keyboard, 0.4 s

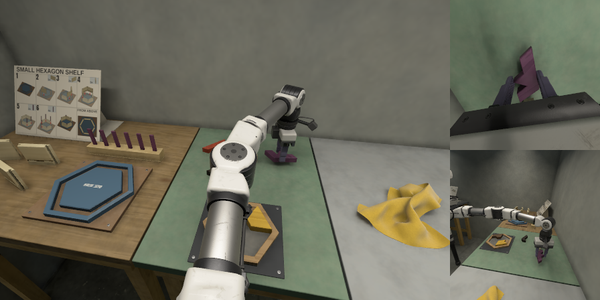R 207 490 645, 0 100 0, -1 0 -100, 46. Base. Camera 530, 0 59 81, 100 0 0

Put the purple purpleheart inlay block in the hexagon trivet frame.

> a19 r21 s47 q7 x10
